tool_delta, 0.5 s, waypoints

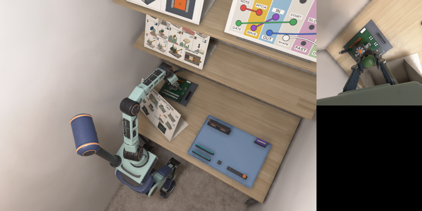R -188 1606 924, 10 98 17, 55 9 -83, 31. Base. Camera 1800, -18 89 42, 98 19 0

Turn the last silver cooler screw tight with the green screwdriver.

R503493504503499628493 B500500500
